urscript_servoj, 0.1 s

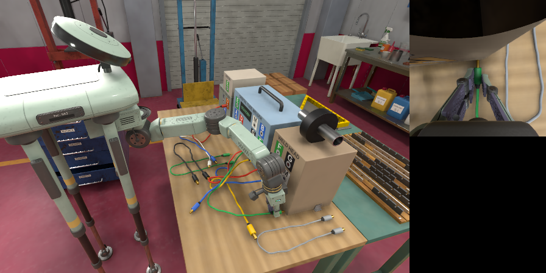R joints 26 101 89 74 94 91 102, 560 -568 843, 24 -9 -97, -36 -93 0, 15. Torso joints 564. Base. Camera 63 -882 1549, 41 71 -57, 86 -50 0
servoj([0.4512, 1.7629, 1.5615, 1.2865, 1.6455, 1.5828, 1.7790])
rq_move(224)
set_torso([0.564])
set_base([0.000, 0.000, 0.0000])

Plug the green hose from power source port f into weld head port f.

servoj([0.4500, 1.7752, 1.5516, 1.2869, 1.6355, 1.5912, 1.7801])
rq_move(255)
set_base([0.000, 0.000, -0.0001])
